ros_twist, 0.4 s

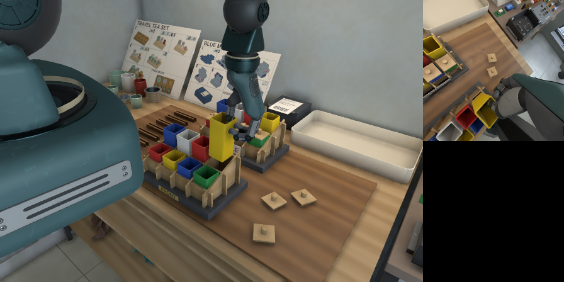R 429 80 198, -17 58 -80, 19 -77 -60, 0, tips 19 52 119, 22 64 104, 4 66 112. Base. Camera 19 -326 498, 57 64 -51, 75 -67 0

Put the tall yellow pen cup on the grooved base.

twist: {linear: {x: 0.001, y: 0.001, z: -0.035}, angular: {x: 0.00, y: 0.00, z: 0.00}}
gripper: {position: 0.000}
thumb: {thumb_x: 0.000, thumb_y: 0.000, thumb_z: 0.000}
index: {index_x: 0.000, index_y: 0.000, index_z: 0.000}
middle: {middle_x: 0.000, middle_y: 0.000, middle_z: 0.000}
cmd_vel: {linear: {x: 0.000, y: 0.000}, angular: {z: 0.000}}
